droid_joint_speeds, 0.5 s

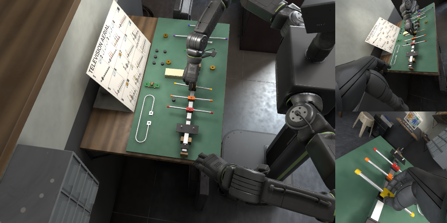R joints 96 41 -109 110 105 -39 -25, 446 -42 71, 0 0 -100, 9 100 0, 10, tips 12 28 104, 19 50 105, 5 51 105, -9 36 47, -18 35 43. L joints 47 116 -30 109 137 -74 -42, 344 419 302, 0 0 -100, -70 72 0, 81, tips 13 10 103, 18 -89 104, 3 -90 105, -11 -90 102, -24 -88 86. Torso joints 719. Base. Camera 419 700 1122, 10 -49 -87, -99 -16 -2

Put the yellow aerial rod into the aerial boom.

[-0.02, 0.00, -0.01, -0.01, -0.02, 0.01, -0.01, 0.85, -0.007, -0.052, 0.022, 0.004, 0.026, 0.010, 0.002, 0.026, 0.012, 0.000, 0.000, 0.000, 0.000, 0.000, 0.000, 0.00, 0.00, 0.00, 0.00, 0.00, 0.00, 0.00, 0.00, 0.000, 0.000, 0.000, 0.000, 0.000, 0.000, 0.000, 0.000, 0.000, 0.000, 0.000, 0.000, 0.000, 0.000, 0.000, 0.000, 0.000, 0.000, 0.000]
